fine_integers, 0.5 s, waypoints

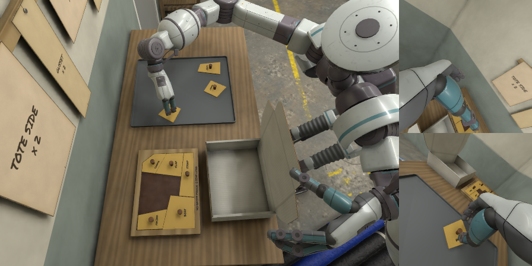R 791 -152 929, 1 2 -100, -8 100 2, 35, tips 21 30 154, 34 86 155, 9 86 155. L 564 424 1285, 73 -60 -33, -59 -80 15, 119, tips 21 14 152, 30 -130 154, 6 -130 154. Base. Camera 768 520 1834, -8 -49 -87, -98 19 -1
79063,-15233,92868,-1265,31271,308,3539,2137,2996,15367,3420,8597,15492,936,8555,15515,56361,42373,128476,21601,-5866,14391,11900,2141,1350,15194,2992,-12958,15360,578,-13009,15448,0,0,0

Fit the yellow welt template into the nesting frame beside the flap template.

79067,-15391,91853,-1246,31288,244,3521,2147,2974,15369,3418,8601,15490,934,8560,15512,56277,42345,128491,21595,-5876,14397,11900,2133,1348,15194,2994,-12955,15362,578,-13005,15449,-20,-8,-4
